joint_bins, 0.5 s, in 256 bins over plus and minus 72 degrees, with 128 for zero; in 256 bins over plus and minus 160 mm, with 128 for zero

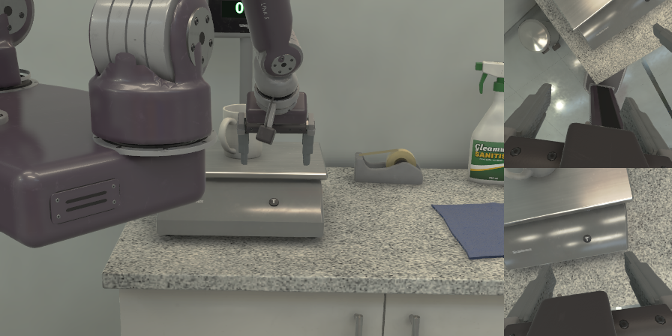R joints -25 12 72 61 58 12 -75, 487 49 172, 36 35 -86, 70 -71 1, 94. L joints 8 6 2 127 0 45 -8, 346 228 348, 0 0 -100, 0 -100 0, 94. Torso joints 906. Camera -412 -824 527, 67 69 -29, 72 -69 1

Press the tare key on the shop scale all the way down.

done
